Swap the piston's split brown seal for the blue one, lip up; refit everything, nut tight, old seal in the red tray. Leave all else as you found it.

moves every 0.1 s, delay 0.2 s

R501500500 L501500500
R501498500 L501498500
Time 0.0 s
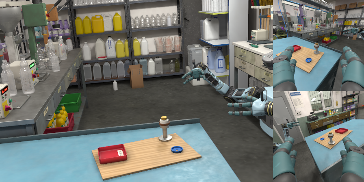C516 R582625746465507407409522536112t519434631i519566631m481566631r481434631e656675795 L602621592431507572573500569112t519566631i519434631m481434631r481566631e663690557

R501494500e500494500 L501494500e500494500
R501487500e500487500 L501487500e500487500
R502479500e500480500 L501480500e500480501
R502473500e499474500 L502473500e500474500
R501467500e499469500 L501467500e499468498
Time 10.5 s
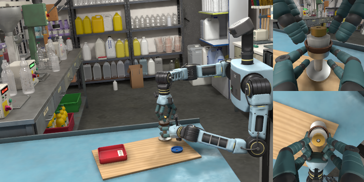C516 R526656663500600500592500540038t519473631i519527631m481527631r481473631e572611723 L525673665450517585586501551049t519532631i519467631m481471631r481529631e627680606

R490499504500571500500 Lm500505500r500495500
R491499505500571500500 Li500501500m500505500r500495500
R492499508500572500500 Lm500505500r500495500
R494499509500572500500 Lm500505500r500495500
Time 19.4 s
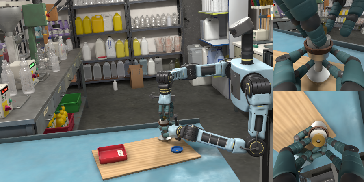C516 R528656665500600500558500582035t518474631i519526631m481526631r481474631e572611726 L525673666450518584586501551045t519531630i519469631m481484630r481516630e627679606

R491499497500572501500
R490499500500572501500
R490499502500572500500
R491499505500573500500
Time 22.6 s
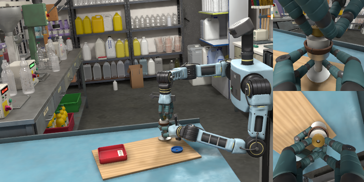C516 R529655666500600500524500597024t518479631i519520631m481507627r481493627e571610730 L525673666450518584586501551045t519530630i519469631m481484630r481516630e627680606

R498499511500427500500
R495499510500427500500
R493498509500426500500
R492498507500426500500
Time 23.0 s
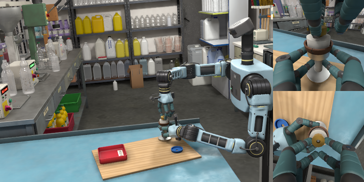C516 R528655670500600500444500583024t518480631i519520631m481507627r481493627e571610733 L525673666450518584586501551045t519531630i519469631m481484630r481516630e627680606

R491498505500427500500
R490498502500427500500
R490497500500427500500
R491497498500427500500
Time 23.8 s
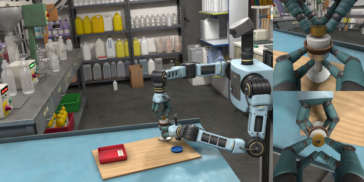C516 R521655671500600501419500441025t518480631i519520631m481507627r481493627e572608728 L525673666450518584586501551045t519530630i519469631m481484630r481516630e627680606

hold
R502497501499500500500
R502497501
hold
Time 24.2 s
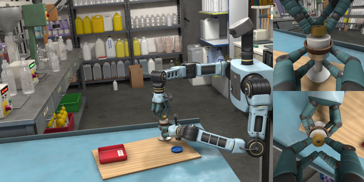C516 R521655671500600501425500433025t518480631i519520631m481507627r481493627e572608728 L525673666450518584586501551045t519531630i519469631m481484630r481516630e627680606

R502499501t500506499i500489497m500499500r500501500
R501500501t500502500i500496499
R502501501500505500500t500499500i500501500m500501500r500499500
R505501503500524500500t500497500i500503500m500503500r500497500
R508501504500546500500t500495499i500505499m500505500r500495500
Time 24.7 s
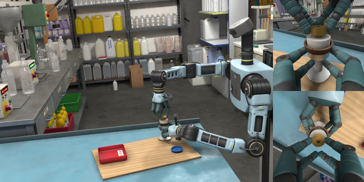C516 R521655671500600500425500434026t518479631i519521631m481507628r481493627e572608728 L525673666450518584586501551045t519531630i519469631m481484630r481516630e627680606

R511500504500562500500t500494500i500506500m500513502r500487502
R512500503500569500500t500498500i500503500m500514503r500487503e500506511
R513500501500572500500m500512503r500488503e500507509
R512500499500573500500m500508502
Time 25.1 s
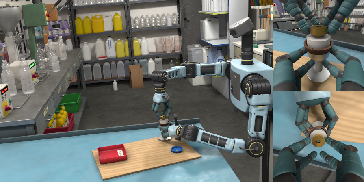C516 R523655672500600500402500478036t518473631i519526631m481515628r481485628e571609732 L525673666450518584586501551045t519531630i519469631m481484630r481516630e627680606

R511499496500573500500r500495501
R510499494500573500500
R509499492500573500500m500502500
R507500491500573500500
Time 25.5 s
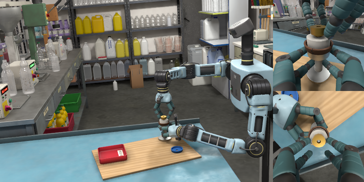C516 R527655671500600500418500558036t518474631i519526631m481524631r481476631e571610733 L525673666450518584586501551045t519531630i519469631m481484630r481516630e626680606

R505500490500573500500
R503500489500573500500 Li501544477m501537477r501465480
R500499489500573500500
R498499490500573501500
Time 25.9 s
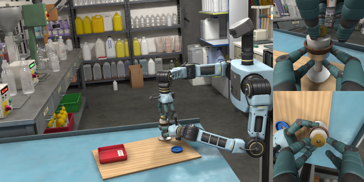C516 R529655668500600500488500599036t518474631i519526631m481526631r481475631e571611730 L525673666450518584586501551045t519531630i519469631m481484630r481516630e626680606

R496499491500573501500
R494499492500573501500
R492499494500572500500
R491499496500572500500
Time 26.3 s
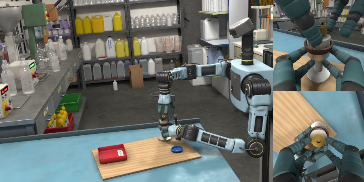C516 R528655664500600500566500576036t518474631i519526631m481526631r481475631e572610726 L525673666450518584586501551045t519531630i519469631m481484630r481516630e626680606

R490500498500573500500
R490500500500573500500
R490500503500573501500
R491499505500572501500e501502493
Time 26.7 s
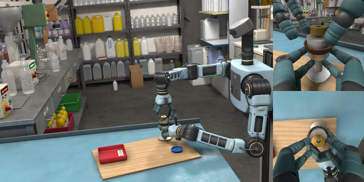C516 R524655663501600500600499502036t518474631i519526631m481526631r481475631e573610721 L525673666450518584586501551045t519531630i519469631m481484630r481516630e626680606

R493499508500572501500e499503497
R494499509500573500500e501505500
R496500511500573500500e499504503
R498500512500573500500t500505500i500494500m500494500r500505500
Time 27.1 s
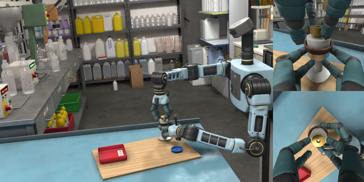C516 R521655664500600500569500428036t518474631i519526631m481526631r481475631e573610720 L525673666450518584586501551045t519531630i519469631m481484630r481516630e627679606

R500500513500573500500i500490500m500490500
R502499512500569500500t500505500i500495500m500495500
R502499508500549500500i500500499m500495500r500505500
R502499504500523500500t500499500i500501500m500497500r500504500
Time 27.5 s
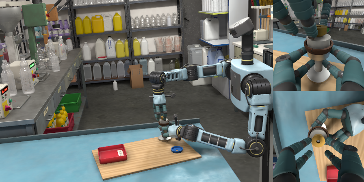C516 R520655668500600500493500400027t518478631i519521631m481520631r481478631e572611723 L525673666450518584586501551045t519531630i519469631m481484630r481516630e627680606

R501499499500488500500t500499500r500504500
R500499494500458500500t500504499i500493499m500496499r500503499
R501499491500439500500t500509498i500488497m500492497r500507497
R503499489500430500500t500511497i500485495m500489495r500510496
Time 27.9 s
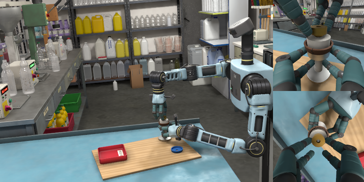C516 R520655669500600500473500404029t518477631i519522631m481517631r481483631e572611723 L525673666450518584586501551045t519531630i519469631m481484630r481516630e627680606

R505499490499428500500m500491496
R507499491499427500500t500510497i500485495m500494498r500506498
R508499492500427500500
R510499494500427501500
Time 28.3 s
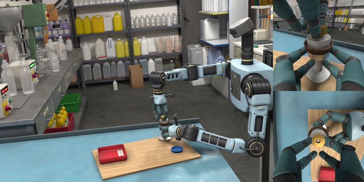C516 R520655665500600500549500413024t518480631i519520631m481507627r481491627e573610720 L525673666450518584586501551045t519531630i519469631m481484630r481516630e627680606

R512499496500427501500
R513499498500427500500
R513499501500427500500
R513499503500427500500
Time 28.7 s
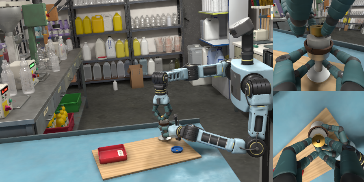C516 R523655663500600500597500478024t518480631i519520631m481506627r481492627e573610721 L525673666450518584586501551045t519531630i519469631m481484630r481516630e627680606

R512499505500427500500
R511499507500427499500
R509499509500427499500
R507499510500427500500
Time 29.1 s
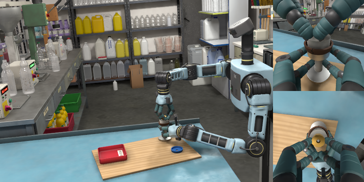C516 R527655664500600500582500557024t518480631i519520631m481506627r481492627e572610726 L525673666450518584586501551045t519531630i519469631m481484630r481516630e627680606

R505499512500427500500
R503499512500427500500
R500499512500427500500
R498499512500427500500
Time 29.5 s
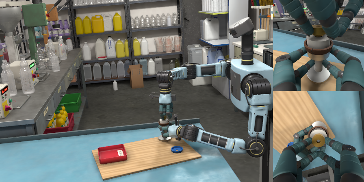C516 R529655667500600500512500599024t518480631i519520631m481506627r481492627e571610731 L525673666450518584586501551045t519531630i519469631m481484630r481516630e627680606

R496499511500427500500
R494498509500427500500
R492498507500427500500
R491498506500427500500
